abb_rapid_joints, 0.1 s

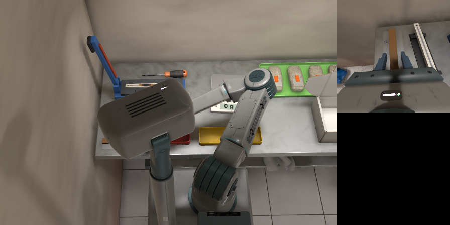R joints 33 85 66 136 49 -26 34, 351 313 874, 0 74 -67, 100 0 0, 39. Torso joints 587. Base. Camera -448 110 2315, 54 2 -84, 0 -100 -3
MoveAbsJ [32.7,85.5,66.0,135.9,49.4,-25.9,33.7], vmax, fine, tool0;
g_MoveTo 39.4;
Set_torso [587.4];
Set_base [0.0,0.0,0.0];

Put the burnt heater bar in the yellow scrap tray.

MoveAbsJ [33.1,79.0,66.5,135.2,54.9,-20.7,32.4], vmax, fine, tool0;
g_MoveTo 30.4;
